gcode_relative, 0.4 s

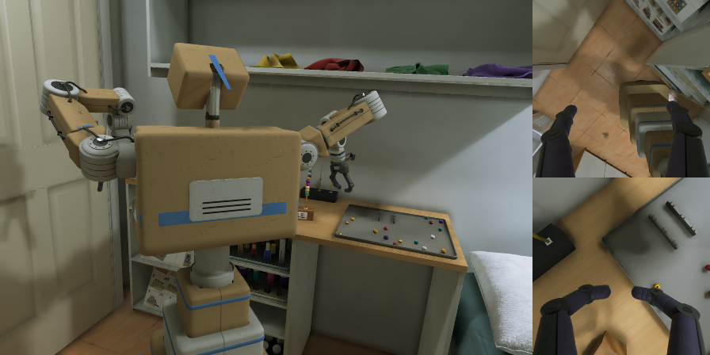R 254 -632 105, 8 -34 -94, -99 -11 -4, 26, tips 0 -22 130, 0 21 130. L 409 216 137, 0 0 -100, 0 -100 0, 126, tips 0 75 146, 0 -74 147. Base. Camera -936 276 521, 88 -41 -25, -41 -91 5

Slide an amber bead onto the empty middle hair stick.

T1 G91 G1 X-69.2 Y-1.6 Z-46.5 A2.0 B1.6 C-18.4 S26.2
T2 G91 G1 X-0.4 Y0.0 Z0.1
